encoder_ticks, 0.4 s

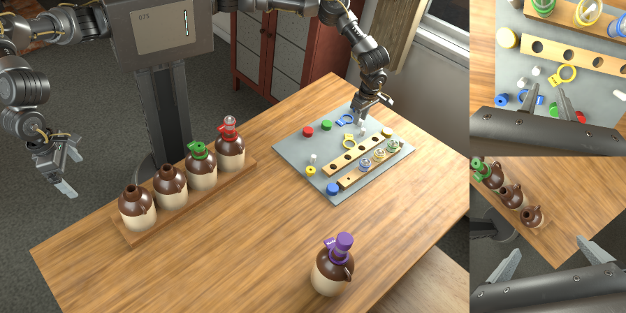R joints 127 39 -132 73 -70 42 -131, 601 -394 389, 6 25 -97, 97 -26 0, 110. L joints 92 60 -123 59 -62 16 -72, 498 641 110, 1 0 -100, 24 -97 1, 34. Torso joints 760. Base. Camera 1370 -266 1234, -60 26 -76, 39 92 0
3492,2491,544,2881,1256,2527,552,110,3094,2725,648,2724,1340,2235,1225,34,760,0,0,2048

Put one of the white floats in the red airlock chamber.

3492,2492,545,2882,1257,2526,553,110,3004,2661,629,2530,1387,2337,1143,34,762,0,0,2048
